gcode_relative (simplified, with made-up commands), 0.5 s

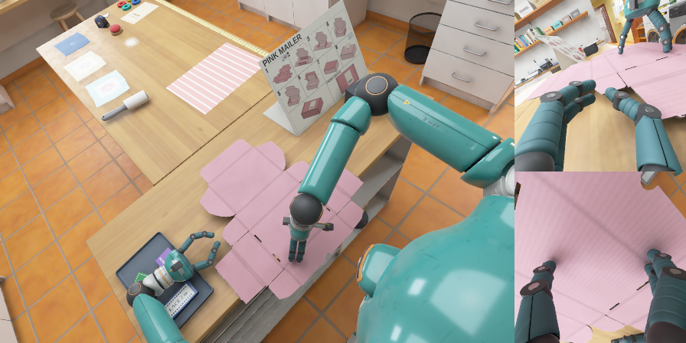R 391 26 860, 21 0 -98, -63 76 -13, 126, tips 0 -75 146, 12 74 146, -12 74 146. L 544 221 891, -5 -99 -11, -88 10 -47, 13, tips 0 16 146, 12 -14 146, -12 -14 146. Base. Camera 126 224 1697, 51 -26 -82, -66 -73 -18

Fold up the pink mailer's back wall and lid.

T1 G91 G1 X-4.4 Y0.0 Z1.9 A0.0 B-15.3 C0.1 S126.1
T1 M100 (index) 0.0 0.1 1.1
T1 M100 (middle) 0.0 0.1 0.9
T2 G91 G1 X-0.2 Y-1.5 Z-0.1
